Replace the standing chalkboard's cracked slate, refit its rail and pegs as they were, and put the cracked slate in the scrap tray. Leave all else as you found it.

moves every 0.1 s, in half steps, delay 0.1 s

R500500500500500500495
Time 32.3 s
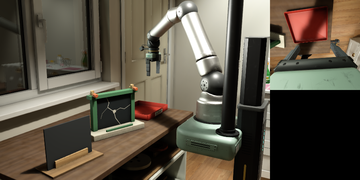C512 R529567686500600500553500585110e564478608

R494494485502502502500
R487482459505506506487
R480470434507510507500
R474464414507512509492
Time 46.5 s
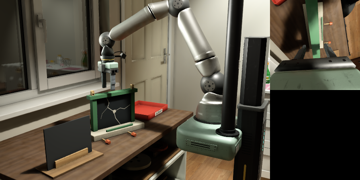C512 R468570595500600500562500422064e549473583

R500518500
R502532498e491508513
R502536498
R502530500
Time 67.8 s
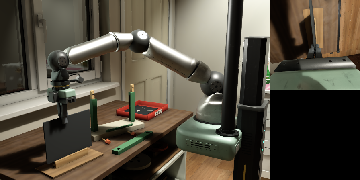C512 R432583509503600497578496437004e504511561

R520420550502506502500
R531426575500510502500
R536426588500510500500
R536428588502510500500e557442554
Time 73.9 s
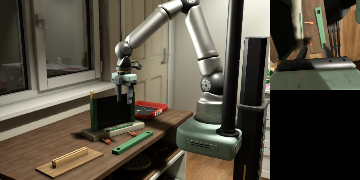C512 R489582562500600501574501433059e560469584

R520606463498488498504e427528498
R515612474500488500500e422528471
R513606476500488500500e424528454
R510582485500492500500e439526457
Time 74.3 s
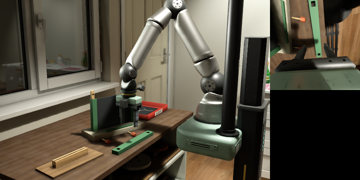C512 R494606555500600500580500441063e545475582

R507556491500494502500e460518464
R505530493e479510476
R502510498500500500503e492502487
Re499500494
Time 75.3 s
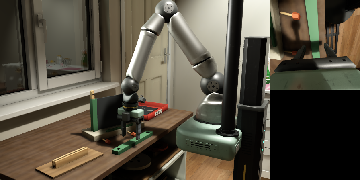C512 R495617553500600500582500443066e535479574

R500538500e469518475
R498540498e468518465
R498532498e474516471
R500520502
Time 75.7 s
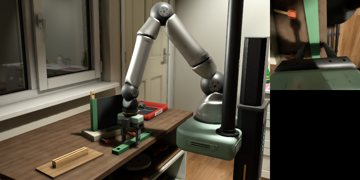C512 R495624552500600500582500443066e529482570

hold
hold
R500500500500500500460
R500500500500500500460
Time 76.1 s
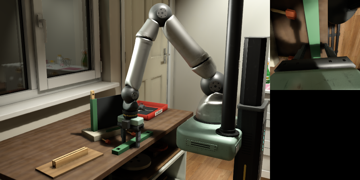C512 R495625553500600500582500443066e527484568

R500500500500500500460
R500500500500500500490
R500500500500500500490
R500500500500500500490
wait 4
R498468500500502500500e528480497
R498434502
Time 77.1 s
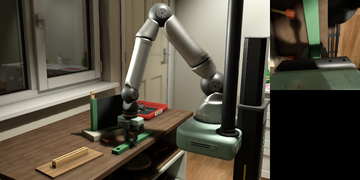C512 R495625553500600500582500443033e527484568

R497408506502504504500
R491394511505510506500
R489388513507512505500
R488386517507512505500
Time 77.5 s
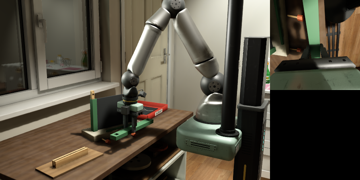C512 R494606554497600502580503440033e544473568

R488386517507514507500
R488386519507514507500
R483392526507514507500
R476400537507514505500
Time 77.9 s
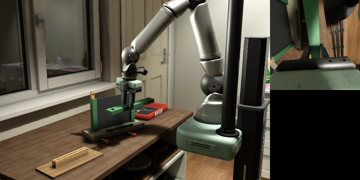C512 R491581558493599508573511432033e565465564

R466420554507512505500
R454444572507510505500
R447470583505508506500
R446492587504506504500
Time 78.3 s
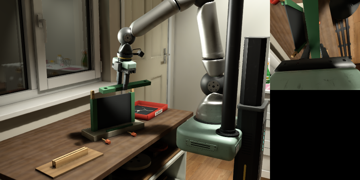C512 R484562570489599513565517426033e571464564

R446504587504506504500
R449510580
R460516559502502502500
R474522535
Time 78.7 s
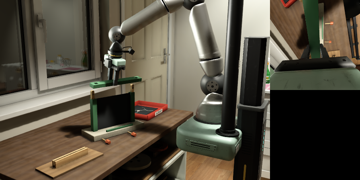C512 R472562589488598516562520424033e561467570

R488514516
R497506506
hold
hold
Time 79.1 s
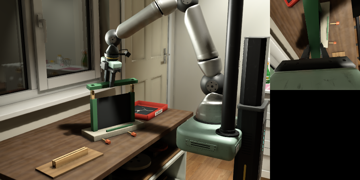C512 R468566594487598517561521424033e556469572

hold
R500504498
R500510498
R500512500
R500508500
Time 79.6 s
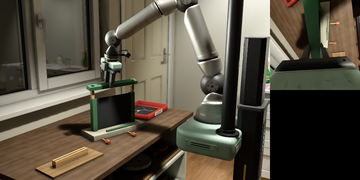C512 R468567594487598517561521424033e556469572

R498504502
R496504504498500500500
R496504504491500493500
R498506502482500486500
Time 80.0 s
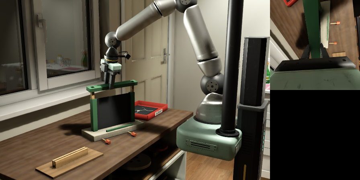C512 R468568594487598516561521424033e555469573

R498510502480500484500e472516533
R500512500480500486500
R500508500489500491500
hold
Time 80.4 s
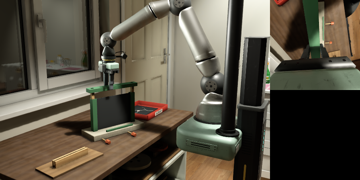C512 R468570594498600502562502422033e549472579

hold
hold
R500518500
R500536500
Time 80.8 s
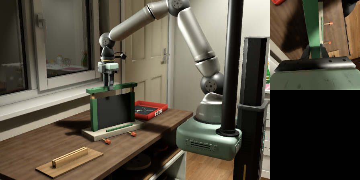C512 R468570594500600501562501422033e548473579

R500536500
R500526500
R502514500
R500504500
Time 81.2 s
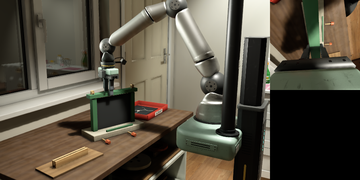C512 R468578594500600501562501422033e545474581

hold
hold
R500502500500500500527
hold
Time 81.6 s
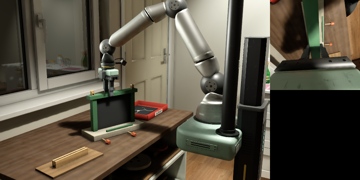C512 R468578594500600501562501422033e545474581

hold
hold
R500484498
R500456498500498500500
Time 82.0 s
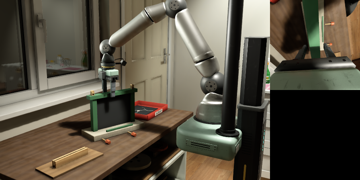C512 R468578594500600501562501422060e545474581

R504448483504484500500
R512464460508462499500
R515482442514446498500
R517494438516440498500
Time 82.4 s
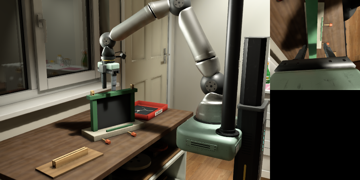C512 R469569590500600504573503432060e550472577

R517504438516440496500
R515512438514440496500
R509524441514440498497
R506536445516440498500
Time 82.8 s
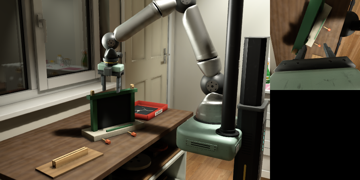C512 R473570576497599515596507473060e554469571

R500558450516440498500
R493580457514444498500
R488596463512446499496e440528501
R484606468512446499500
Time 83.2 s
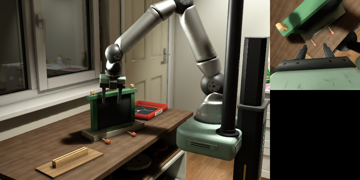C512 R472583565489597524598506519057e549471568

R484608470512450499500
R485608472512454501500
R490592479508466501500
R495566489504484500500
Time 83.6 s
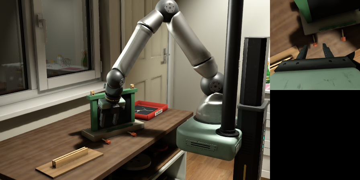C512 R469607558480594527583501556053e532480565

R498540498500494500497
R498518500
R500504502
hold
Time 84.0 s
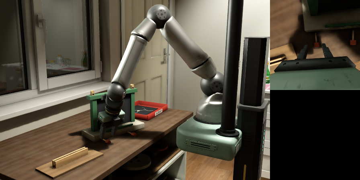C512 R468617556478594527578500563050e525486561

R500500500
hold
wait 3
R503518506
R505534511502498500500e479516496
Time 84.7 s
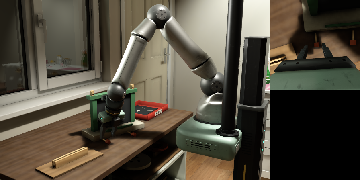C512 R468617557478594527578501562050e525486561

R505536507e477520495
R502530504
R500518500
hold
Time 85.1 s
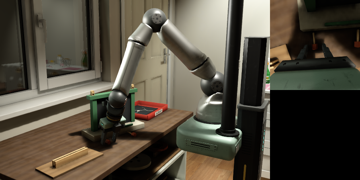C512 R469625558478594527578500563050e521490560

hold
R500500500500500500460
R500500500500500500460
R500500500500500500467
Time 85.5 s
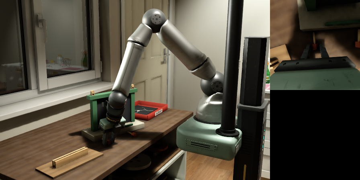C512 R469625558478594527578500563020e520490560

hold
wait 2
R500468500
R500432500
R502404500
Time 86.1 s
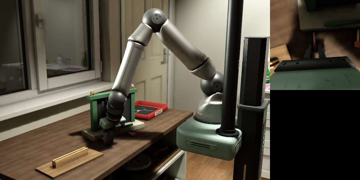C512 R469622558478594527578500563019e522488560

R498390498
R498382498
R498382498500502500500
R494388501
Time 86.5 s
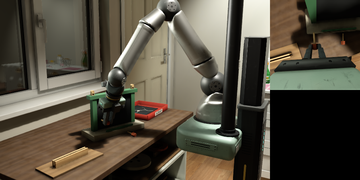C512 R469598558478594527578500563019e538476565

R489396505
R478422521
R468452536
R466480540e490506521
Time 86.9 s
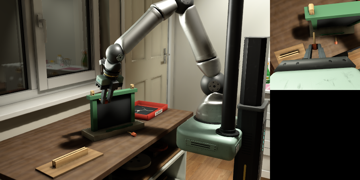C512 R466576560478594527578500563019e550470566

R474498533
R484502520
R493502507
R498500502
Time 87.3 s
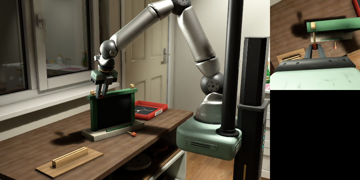C512 R461574567478594527578500562019e548471570

hold
hold
R496502504
R491504511
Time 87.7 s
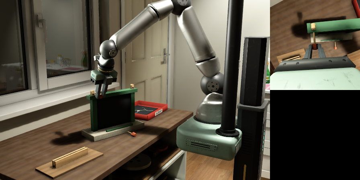C512 R460574567478594527578500562019e548471570

R490504515
R490502515
R486500516
R482500520
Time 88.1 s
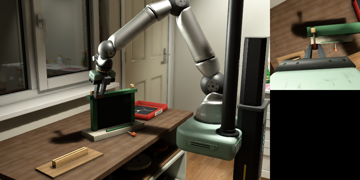C512 R458574570478594527578500562019e546472571

R482500522
R484500522
R489500513
R496500504500502500500
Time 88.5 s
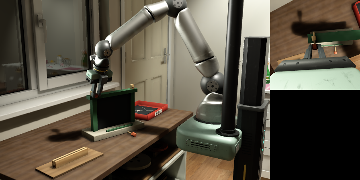C512 R454574575478594527578500562019e544474573

R500500500
hold
R500500500500500500525
hold
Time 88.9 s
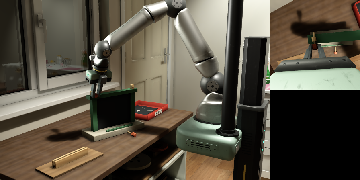C512 R454574575478594528579500562020e544474573

hold
hold
R504500496
R518498478
R536498460
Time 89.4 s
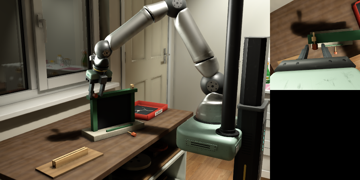C512 R454574575478594528579500562044e544474573

R555508455
R569524468
R574548496
R575566524
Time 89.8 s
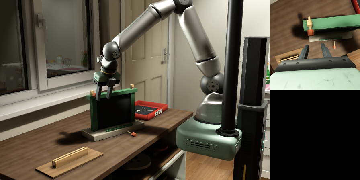C512 R466577566478594528579500562044e550470569

R577576535
R577576537500498500503
R575576538
R573576538500500498503
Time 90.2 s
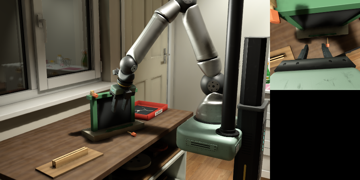C512 R483593573478594528578500562047e553469568

R566578535e466514506
R558578530500500500500e453520495
R536564516e450524488
R515546504500500500500e455522495
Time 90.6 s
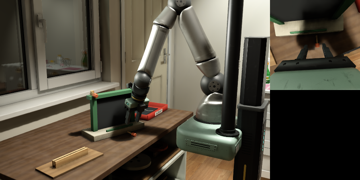C512 R498610581478594527578500562050e546472568

R504528504e470516501
hold
R500502500
hold
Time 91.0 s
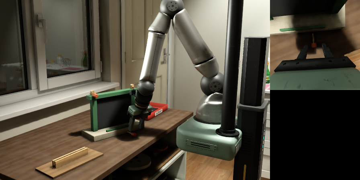C512 R500617581478594527578500562050e540475567

hold
hold
R496518498
R492534497
